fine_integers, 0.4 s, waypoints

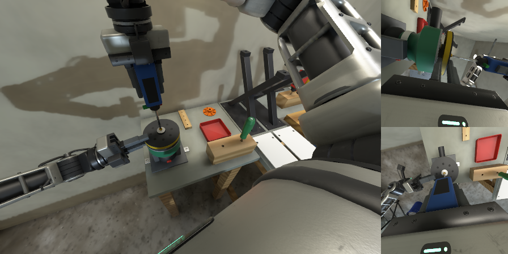R 399 -92 325, 1 0 -100, -12 -99 0, 42. L 400 -36 155, -4 -100 1, 0 1 100, 13. Base. Head -30 48. Camera 107 -39 496, 58 -33 -74, -50 -87 0
39922,-9246,32502,-31334,1957,-110,4180,40006,-3562,15494,15644,-286,-278,1335,0,0,0,-5223,8363

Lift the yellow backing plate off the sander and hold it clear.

39922,-9246,32302,-31355,1907,52,3190,40006,-3562,15294,15683,-276,-219,12,-8,1,0,-5220,8363
